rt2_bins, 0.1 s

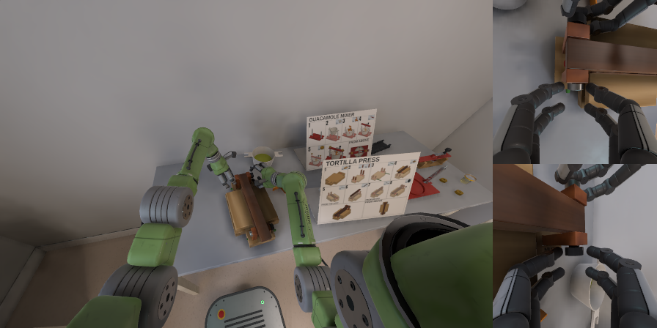R 604 -174 93, 73 36 -58, 61 5 79, 34, tips 18 -25 146, 18 25 146, -18 24 146, -18 -25 147. L 593 -44 93, -17 -32 -93, -97 -8 21, 31, tips 18 23 147, 18 -24 147, -18 -23 147, -18 23 147. Base. Camera 112 -18 730, 66 -15 -74, -22 -98 0

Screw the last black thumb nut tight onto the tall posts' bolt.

0 128 128 128 128 128 128 185 128 128 128 128 128 128 128 128 128 128 128 128 128 128 128 128 128 128 192 128 128 128 128 128 128 128 128 128 128 128 128 128 128 128
